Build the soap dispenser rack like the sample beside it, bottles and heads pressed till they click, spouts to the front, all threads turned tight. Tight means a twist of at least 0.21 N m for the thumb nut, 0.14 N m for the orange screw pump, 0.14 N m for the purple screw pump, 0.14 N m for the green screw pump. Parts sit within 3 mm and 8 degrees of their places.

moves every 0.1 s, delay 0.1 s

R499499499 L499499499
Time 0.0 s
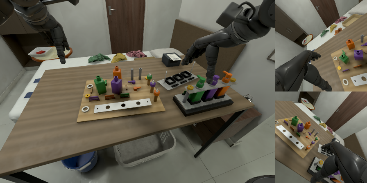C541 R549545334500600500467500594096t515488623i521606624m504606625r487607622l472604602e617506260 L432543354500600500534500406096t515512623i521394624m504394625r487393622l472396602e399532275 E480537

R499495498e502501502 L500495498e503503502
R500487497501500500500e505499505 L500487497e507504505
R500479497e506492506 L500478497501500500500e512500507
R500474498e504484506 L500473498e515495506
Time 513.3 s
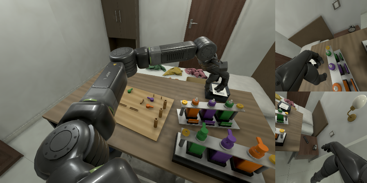C538 R619547212499600500582500558096t515488623i521606624m504606625r487607622l472604602e571511125 L583583360500600500401500486034t515477624i524429625m507428626r490460567l479460559e481544356 E554537

L447512513500481501500
L448512513500482501500
L448514513499482501500
L449516513499481501500
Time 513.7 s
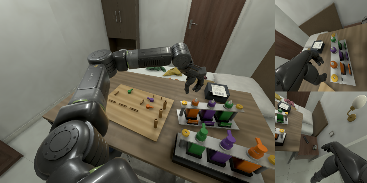C538 R619548212500600500582500558096t515488623i521606624m504606625r487607622l472604602e571511125 L562588365500600501408501460034t515477624i524429625m507428626r490460567l479460559e461546357 E554537

L450518513500481501500
L450519512500482500500
L451521512500482500500
L452523512500481501500
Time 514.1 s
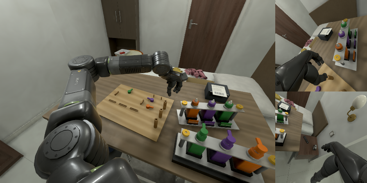C538 R619548212500600500582500558096t515488623i521606624m504606625r487607622l472604602e571511125 L541595371500600500422500437034t515477624i524429625m507428626r490460567l479460559e442550354 E554537

L454526512500481501500
L456528512500482500500
L461532510500482500500
L469533508500483501500r500500499
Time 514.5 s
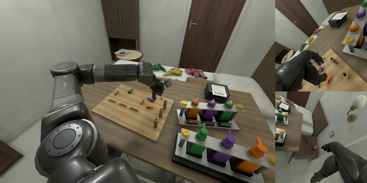C538 R619548212500600500582500558096t515488623i521606624m504606625r487607622l472604602e571511125 L522606376500600500441500419034t515477624i524429625m507428626r490460567l479460559e428553348 E554537

L480529505500487501500
L490521503500492500500
L497512502500496500500
hold
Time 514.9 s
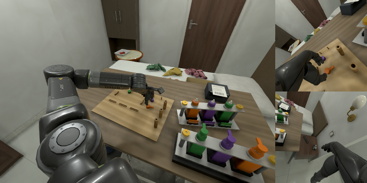C538 R619547212500600500582500558096t515488623i521606624m504606625r487607622l472604602e571511125 L512617378500600500458500409034t515477624i524429625m507428626r490460566l479460559e424553345 E554537

hold
hold
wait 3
L503500500
hold
